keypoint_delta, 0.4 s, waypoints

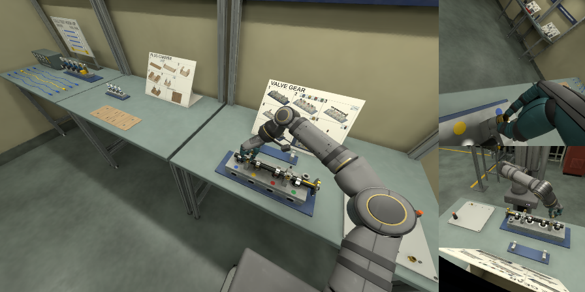R 115 488 413, 0 100 0, -100 0 -2, 4, tips 13 28 105, 13 52 106, 6 37 62. Base. Camera 597, 0 71 70, 100 0 0

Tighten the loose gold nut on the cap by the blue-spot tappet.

R500501500495499499504499498t501511496i502489496m500500497 B500500500
